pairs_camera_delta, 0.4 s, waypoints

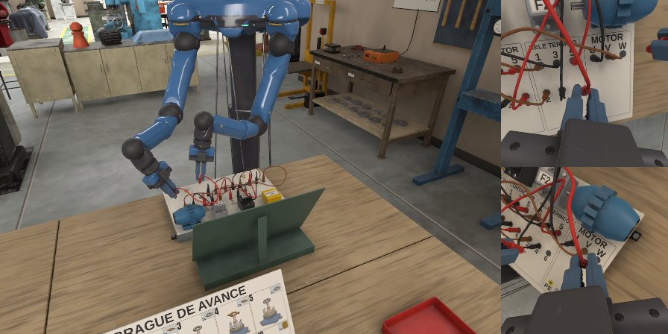R -287 97 1194, 48 70 52, -39 71 -59, 10. L -200 39 1272, -11 94 32, -99 -6 -16, 10. Base. Camera 846, -2 -86 -51

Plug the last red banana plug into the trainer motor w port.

R: position x=-2 y=+33 z=+37 rotation rx=-16.0 ry=+3.5 rz=-5.3 grip=-9 | L: position x=-8 y=+32 z=+52 rotation rx=-19.2 ry=+4.7 rz=-7.2 grip=-10 | base forward=+0 left=+0 turn_left=+0.0
